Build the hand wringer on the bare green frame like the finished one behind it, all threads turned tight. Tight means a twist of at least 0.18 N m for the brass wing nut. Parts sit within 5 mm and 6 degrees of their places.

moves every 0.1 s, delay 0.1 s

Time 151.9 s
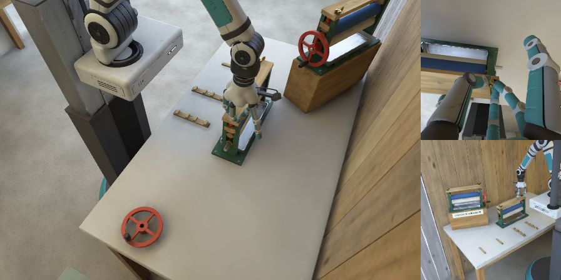C554 R522674403500600501403500476010t500487645i590471644m511507646r501513645l404469642e459536429

Rt501524483m478483481r498476488
Rt501521486m481484484r503481490
Rt501509495m491494495r501492497
R499497500t500499500i501500500m500501500r500500501
Rr499500500
Rm500500499r498500499
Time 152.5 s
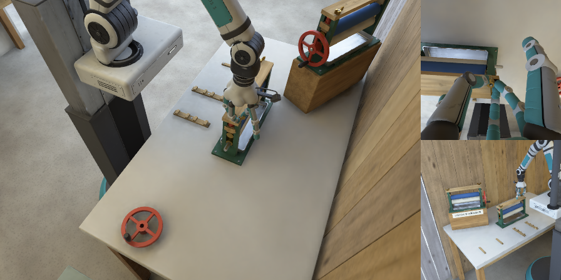C554 R522674403500600500403500476015t500485646i590471645m513508647r502516646l404469642e459536429

Rt500499499m499500499
Rt500498499m500501499r497500499
R496489497t500496500m500503500r495502500
R492479493m500503500
R480487482t500498499r496501500
R467505468t500501499r499500501
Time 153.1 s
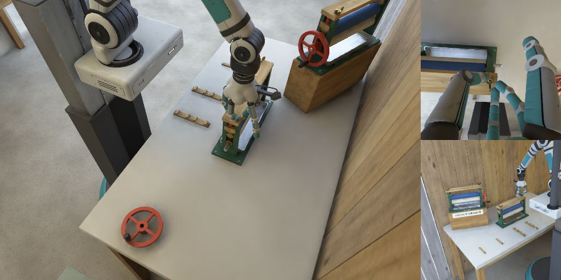C554 R521669401500600500403500477021t500479647i590471645m513511647r498517645l404469642e453534430

R459519460i509497494m500503500r496500501l493498495
R458522459500501500500t500501501i516495490m499504500r495499501l489496491
R457523460500506500500i516495490r494499501l488496491
R457523460499512500500i514495490m499502500r495499501l490496492
R457523460499519500500i509497493m499501500l493498494
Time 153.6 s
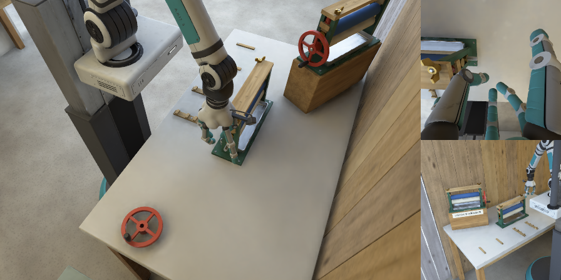C554 R500679380500600501401501483022t500481646i605466636m512514647r492516646l393465635e452536419

R458523460499524501500i506498494l496499496
R458523460499527501500r499500500
R458523460499527500500l498499498
R457523459499519500500
R457523459i501500499
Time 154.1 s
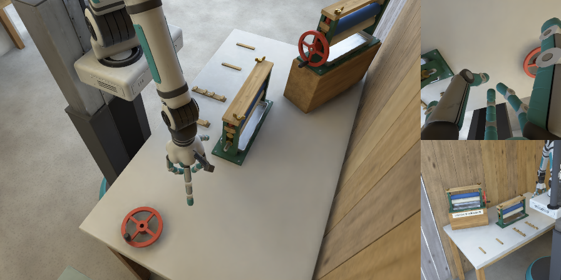C554 R478691359501600500403501526022t500481646i612464630m512515647r489516647l388464629e450542402

R458522460
R459522462
R465519467
R472515474
R484508485
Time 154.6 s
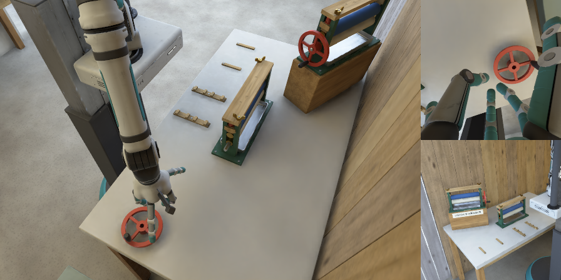C554 R458702339501600500404501529022t500481646i612464629m512515647r489516646l387463629e443551386

R494503495
hold
R500499501
hold
hold
